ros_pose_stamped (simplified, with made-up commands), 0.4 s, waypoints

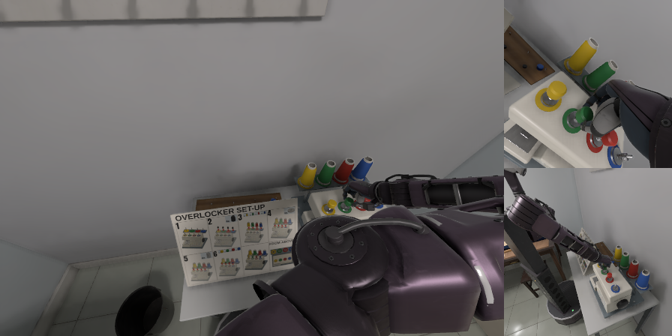R 97 -531 244, 0 0 -100, 84 -54 0, 9, tips 5 23 104, 15 54 105, 6 36 54, -8 33 49, -18 34 44. Base. Head -45 46. Camera 106 -59 751, 49 -49 -72, -71 -71 0
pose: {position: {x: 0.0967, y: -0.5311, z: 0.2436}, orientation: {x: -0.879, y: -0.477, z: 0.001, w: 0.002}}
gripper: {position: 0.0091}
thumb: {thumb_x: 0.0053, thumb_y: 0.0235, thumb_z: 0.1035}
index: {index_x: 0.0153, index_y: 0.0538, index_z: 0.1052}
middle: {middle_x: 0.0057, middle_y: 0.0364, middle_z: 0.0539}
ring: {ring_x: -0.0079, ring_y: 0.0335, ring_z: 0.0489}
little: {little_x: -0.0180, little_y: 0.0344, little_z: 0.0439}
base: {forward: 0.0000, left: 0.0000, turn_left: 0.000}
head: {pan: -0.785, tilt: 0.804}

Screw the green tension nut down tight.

pose: {position: {x: 0.0961, y: -0.5323, z: 0.2439}, orientation: {x: -0.960, y: -0.280, z: 0.001, w: 0.001}}
gripper: {position: 0.0000}
thumb: {thumb_x: 0.0210, thumb_y: 0.0538, thumb_z: 0.0903}
index: {index_x: 0.0175, index_y: 0.0261, index_z: 0.0920}
middle: {middle_x: 0.0057, middle_y: 0.0374, middle_z: 0.0529}
ring: {ring_x: -0.0079, ring_y: 0.0345, ring_z: 0.0479}
little: {little_x: -0.0181, little_y: 0.0354, little_z: 0.0428}
base: {forward: 0.0000, left: -0.0002, turn_left: 0.000}
head: {pan: -0.782, tilt: 0.804}
